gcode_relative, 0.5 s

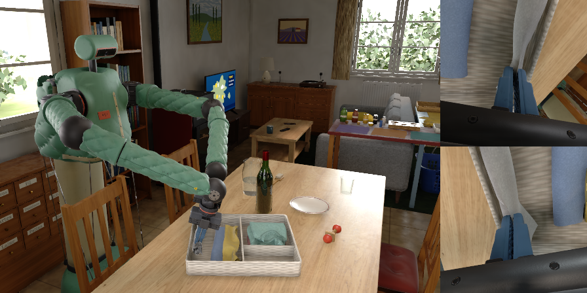R 904 -340 84, -24 -13 -96, 85 45 -27, 3. L 826 -195 84, -25 -13 -96, -85 -45 28, 4. Base. Camera 1554 -1328 811, -47 83 -30, 87 49 0

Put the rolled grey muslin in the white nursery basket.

T1 G91 G1 X5.0 Y2.6 Z-31.7 A-3.4 B6.5 C-0.3 S5.0
T2 G91 G1 X4.4 Y2.9 Z-31.7 A-3.4 B5.9 C-0.2 S0.0
